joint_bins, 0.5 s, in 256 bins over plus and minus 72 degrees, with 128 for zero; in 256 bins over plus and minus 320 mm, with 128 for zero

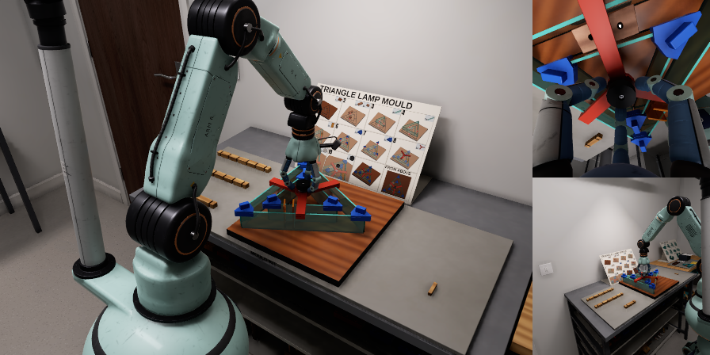R joints -1 20 111 0 43 168, 443 6 118, 0 0 -100, -98 -22 0, 45, tips 0 -31 146, 26 15 146, -27 15 147. Torso joints 291. Base. Camera -403 -551 756, 66 54 -52, 61 -79 -5

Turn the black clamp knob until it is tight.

128 128 128 128 128 78 87 128 128 128 128 128 128 128 128 128 128 128 128 128
